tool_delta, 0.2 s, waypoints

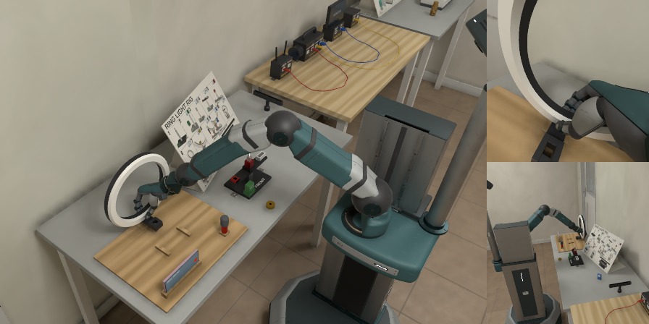R -301 1101 1010, -27 92 -27, -80 -6 59, 18, tips 16 30 124, 21 63 125, 5 63 125. Base. Camera 1148, 2 65 76, 100 -3 0

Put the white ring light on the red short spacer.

R512494459500500500485t503527489i499482493m500491496 B500500500
